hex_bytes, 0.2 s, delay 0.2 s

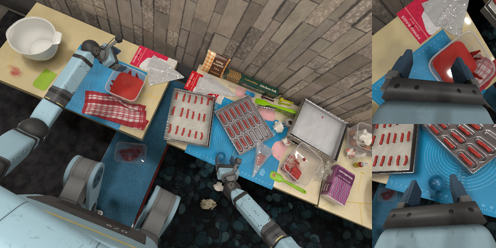R 354 1089 147, 2 57 82, 100 0 -3, 65. L -176 1025 614, 57 79 23, 37 0 -93, 86. Camera 1164, 14 95 28, 99 -15 0

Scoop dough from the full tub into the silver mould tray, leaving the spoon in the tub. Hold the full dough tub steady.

7DA7C57F068184C8F850580080080080080080015A
